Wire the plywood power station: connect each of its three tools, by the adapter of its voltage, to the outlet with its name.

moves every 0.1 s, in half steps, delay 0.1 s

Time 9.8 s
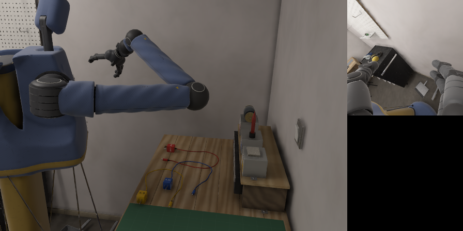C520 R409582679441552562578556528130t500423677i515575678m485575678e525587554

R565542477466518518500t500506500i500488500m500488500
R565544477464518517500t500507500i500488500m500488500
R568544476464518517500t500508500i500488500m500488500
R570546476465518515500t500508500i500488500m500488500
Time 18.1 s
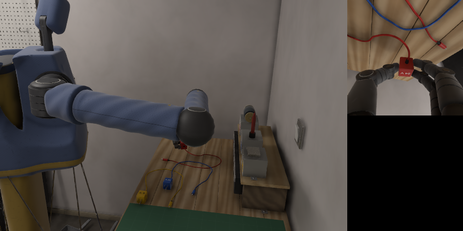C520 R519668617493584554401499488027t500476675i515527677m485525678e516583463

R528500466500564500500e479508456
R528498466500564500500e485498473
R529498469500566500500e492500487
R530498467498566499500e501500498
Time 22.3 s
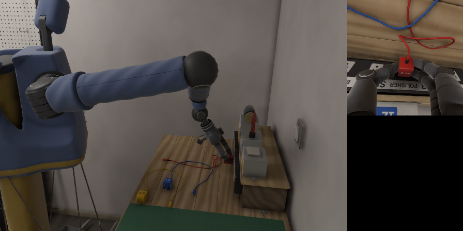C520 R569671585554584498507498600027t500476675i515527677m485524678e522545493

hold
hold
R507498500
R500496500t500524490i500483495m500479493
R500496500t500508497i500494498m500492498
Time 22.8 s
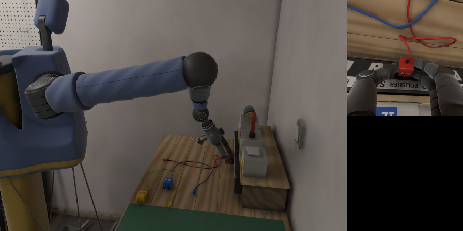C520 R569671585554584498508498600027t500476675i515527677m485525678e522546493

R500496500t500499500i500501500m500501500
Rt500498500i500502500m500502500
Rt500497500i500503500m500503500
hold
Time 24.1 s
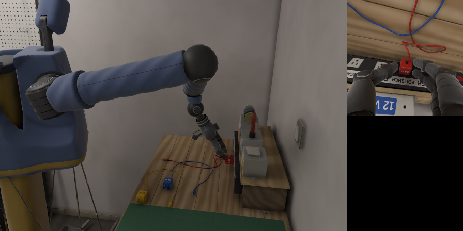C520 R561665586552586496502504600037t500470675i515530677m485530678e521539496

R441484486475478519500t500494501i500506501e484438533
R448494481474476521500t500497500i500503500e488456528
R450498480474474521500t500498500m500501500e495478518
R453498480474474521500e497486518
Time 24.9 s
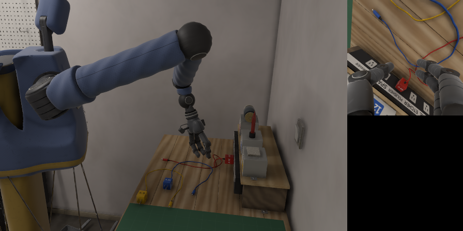C520 R537662577529593478458534584055t500460676i515538678m485538678e515519509

R452498479480474525500
R453500480480474525500
R454500478479474527500
R453500480481474528500
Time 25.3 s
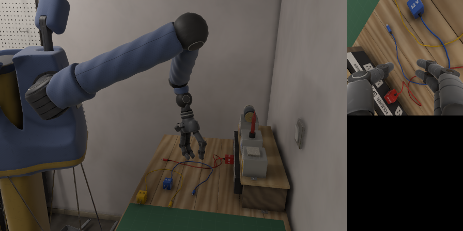C520 R526662572518593468436536568055t500460676i515538678m485538678e514517514

R452500481483474527500e495488528
R453498480483474527500e484466547
R453496480485474529500e486472541
R452498481487474530500
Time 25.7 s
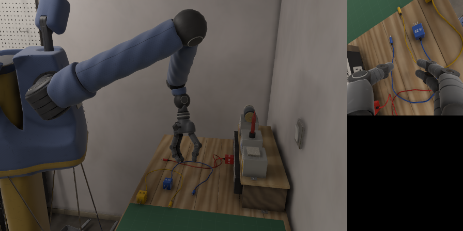C520 R516662567507591459417528549055t500460676i515538678m485538678e512511522

R454500478487476530500
R454500478487476530500
R454502478487476530500
R454506478488478528500
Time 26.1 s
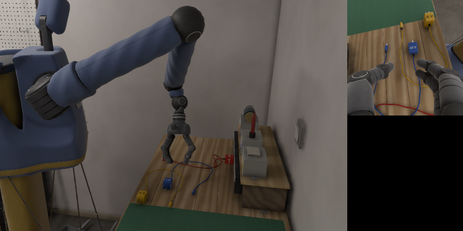C520 R506662561495587451405512529055t500460676i515538678m485538678e512513526

R466516479491484520500e508518520
R479522478495492511500e510520507
R490518483e508518498
R494512491
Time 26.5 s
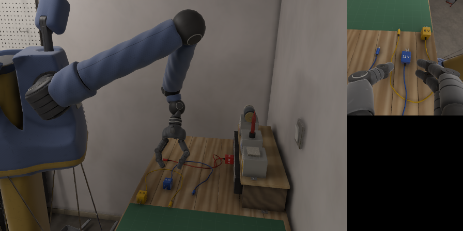C520 R500666556490583445402500519055t500460676i515538678m485538678e514516528

R497504498500500500500
hold
R499498502
hold
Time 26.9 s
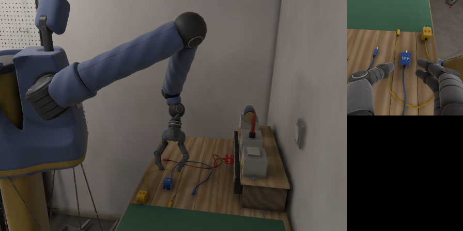C520 R500668555490583445402500519055t500460676i515538678m485538678e514517528

hold
hold
R497510493500504500500t500502500i500498500m500499500
R497526483500506500500t500511498i500492499m500492499
R495538475500506500500t500503500i500498500m500498500
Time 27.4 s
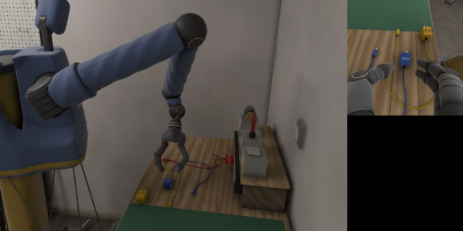C520 R500671554488583446402500521051t500463676i515536678m485537678e516520526

R493540471500506500500t500511497i500491498m500490498
R493536475t500497501i500501500m500501500
R492528480i500502501m500502501e509524497
R492520487
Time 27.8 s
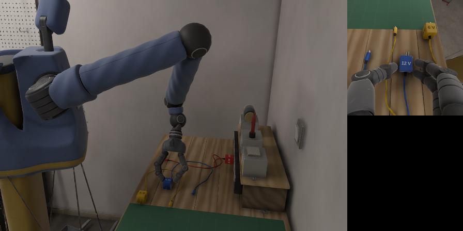C520 R499679548486583446403500524044t500466676i515533677m485533677e519526523

R495512494m500502501
hold
Rt500504500i500495500m500496501
hold
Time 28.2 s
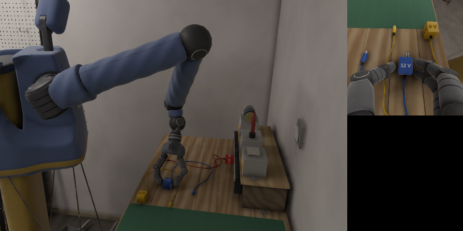C520 R498680547486583446403499524047t500465676i515534678m485534677e519527522

Rt500504500i500495500
Rt500504501i500495500
Rt500504501i500495500m500496501
Rt500505500i500495500
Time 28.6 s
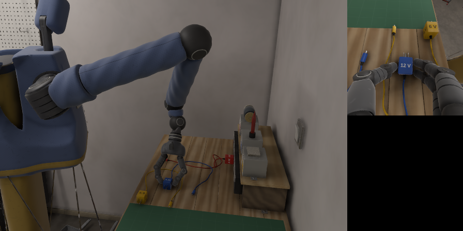C520 R498680547485583447403499524038t500470677i515528678m485533678e519527522

Rt500506500i500495500
Rt500501499i500499499m500495500
Ri500500499
Rt500508498i500493498m500495499
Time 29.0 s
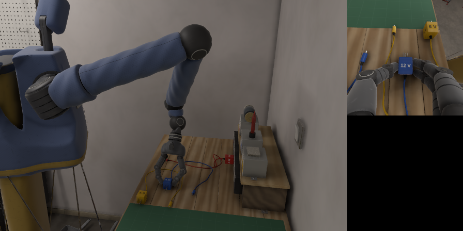C520 R498680547485583447403498524035t500472677i515527678m485533678e519527522

Rt500521492i500483495m500485496
Rt500532486i500474491m500476493
Rt500532484i500470488m500476492
Rt500530485i500469488m500477493
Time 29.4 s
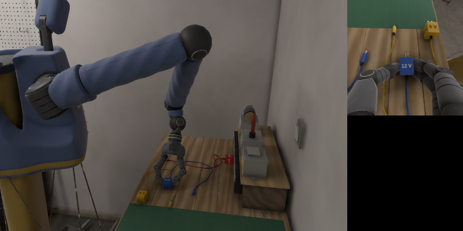C520 R498680547486583446403499524028t500478675i515527678m485529676e519527522

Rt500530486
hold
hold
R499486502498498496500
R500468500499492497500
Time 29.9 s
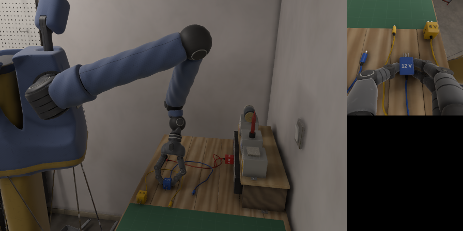C520 R498680547487583446403500523027t500477675i515526678m485528676e519526522

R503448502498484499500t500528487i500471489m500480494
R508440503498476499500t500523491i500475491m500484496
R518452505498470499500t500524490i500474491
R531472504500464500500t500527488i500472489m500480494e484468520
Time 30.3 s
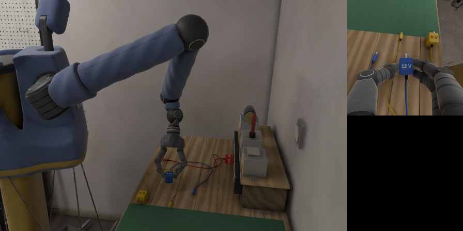C520 R501669547497583444400500506028t500477675i515526678m485529677e514516524

R538488505500462500500t500530486i500469488m500478493e488480524
R540494506500460500500e492488519
R538498505500460500500e494494515
R537498503500462500500
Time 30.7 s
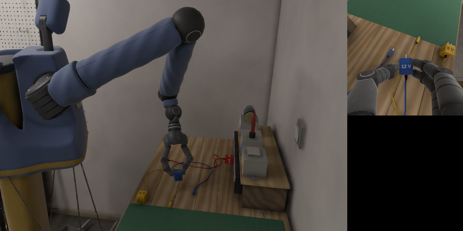C520 R511668548512583446403499477027t500477675i515526678m485528677e512512528

R537498503501462498500
R538498505499460497500
R539498503499460497500
R538496505500462500500
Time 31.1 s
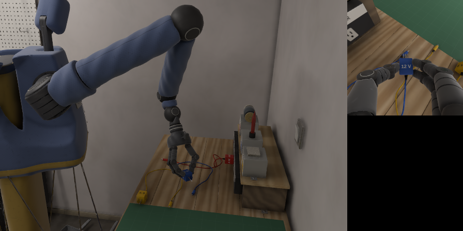C520 R520668548528583452414500450027t500477675i515526678m485528677e511511528

R538498502500462500500e497494476
R538498502501460498500e497492469
R539498503501460498500e505508447
R539498503500462500500e517532417
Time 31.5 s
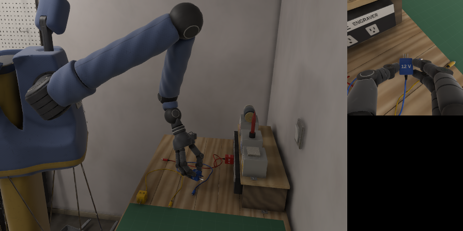C520 R529668549541583462432500427027t500477675i515526678m485528677e511510521

R538498502500462500500e514534410
R538500502501460498500e511536400
R539498503501460498500e508546386
R542498502501462498500e506560373
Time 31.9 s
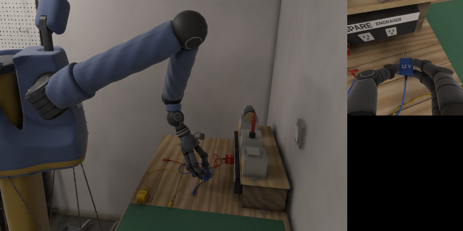C520 R539669550550583475457499410027t500477675i515526678m485528677e513517500

R548502501501468498500e502566370
R553504498501474498500e498574380
R545506495501484498500e497568406
R535506495e498546440
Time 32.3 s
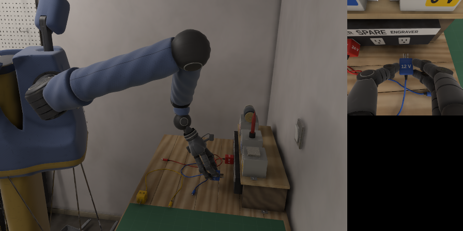C520 R550670549554583486475500403027t500477675i515526678m485528677e513531478

R523502499500498500500
R512500501
R504498501
R500498500501500498500
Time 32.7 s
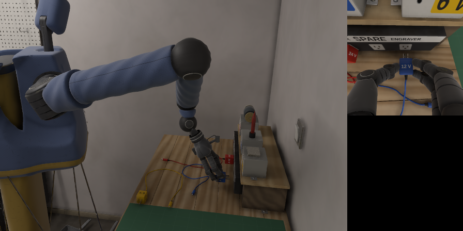C520 R554671549554583486475499403027t500477675i515526678m485528677e513533475

hold
hold
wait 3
R498496503
hold
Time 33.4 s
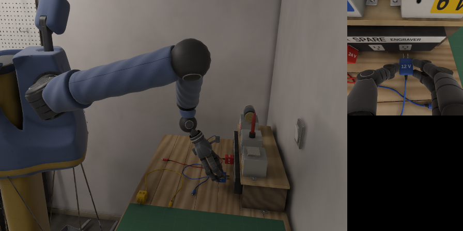C520 R554671549554583486475500403027t500477675i515526678m485528677e513533475

R498496503
hold
R496496502
R497496501
R504496501
R513496499500498500500
R516498499e498516482
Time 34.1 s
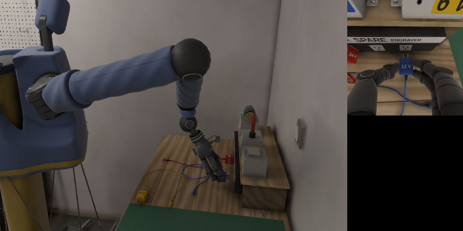C520 R555670549554583486476500403027t500477675i515526678m485528677e513534474

R514498497e500528476
R513496499e500530476
R510496500e500530478
R510496500e500522486
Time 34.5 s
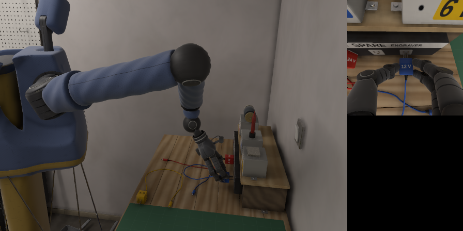C520 R558670548554583487476500403027t500477675i515526678m485528677e513538470

R513500499i500469487m500478493e499514487
R513498499499500497500e500510493
Rt500531485i500472489
hold
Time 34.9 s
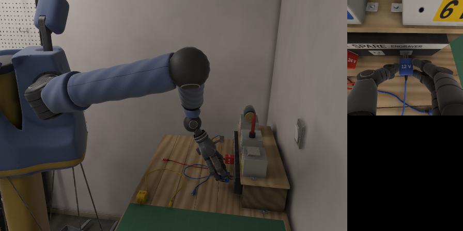C520 R558670548554583487476500403027t500477675i515526678m485528677e513539469

hold
R499498502
R488496504
R486492503
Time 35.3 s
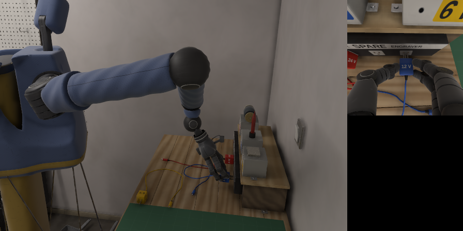C520 R558670548554583487476500403027t500477675i515526678m485528677e513539470

R486488503
R492488502
R499492502
R507496500
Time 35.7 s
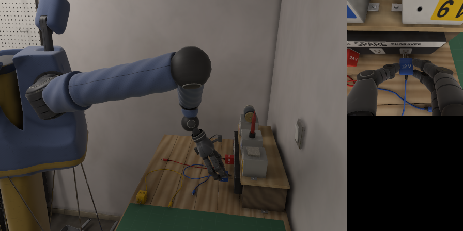C520 R557669548555583487476500403027t500477675i515526678m485528677e513538470

R513498499
R514498497
R511496498
R507496500
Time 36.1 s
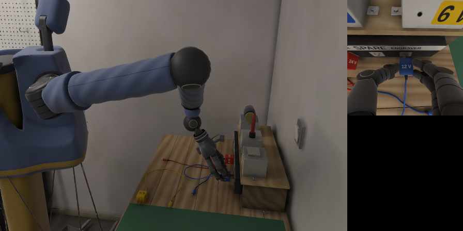C520 R559669548554583487476500403027t500477675i515526678m485528677e512539469

hold
R501498503500500500500
hold
R502498501
R507498500
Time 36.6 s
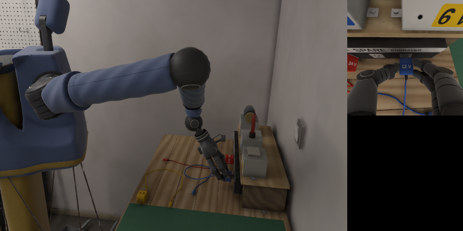C520 R560669548554583486476500403027t500478675i515526678m485528677e512539469

R514498497
R519498496
R521500498
R523500499
